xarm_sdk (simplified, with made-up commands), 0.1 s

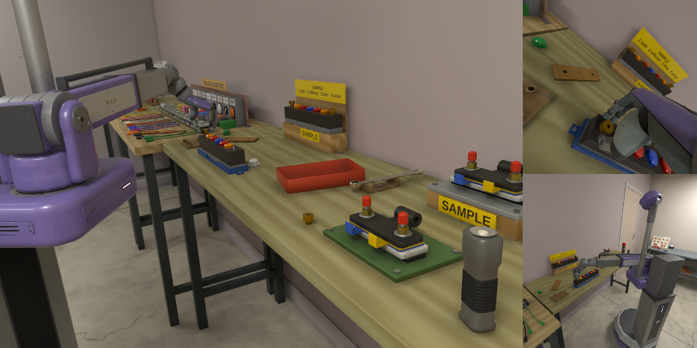R 162 743 92, 0 -1 -100, 90 44 0, 27, tips 14 27 122, 24 68 123, 6 69 122, -8 29 70, -17 30 60. Base. Camera 631 -792 387, -17 94 -29, 98 15 -8
arm.set_servo_cartesian([162.5, 742.8, 91.7, -179.8, 0.6, 116.3])
arm.set_gripper_position(247)
arm.move_thumb(14.0, 26.7, 121.6)
arm.move_index(24.3, 68.4, 123.3)
arm.move_middle(6.2, 69.2, 122.4)
arm.move_ring(-8.2, 28.5, 70.0)
arm.move_little(-16.5, 30.2, 59.5)
base.move(0.0, 0.0, 0.0)

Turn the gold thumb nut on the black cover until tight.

arm.set_servo_cartesian([163.0, 742.1, 91.9, -179.9, 0.2, 145.3])
arm.set_gripper_position(257)
arm.move_thumb(14.1, 26.4, 121.6)
arm.move_index(23.3, 68.6, 123.3)
arm.move_middle(6.3, 68.8, 122.5)
arm.move_ring(-8.2, 30.4, 75.5)
arm.move_little(-17.6, 31.3, 65.7)
base.move(0.1, 0.0, 0.0)
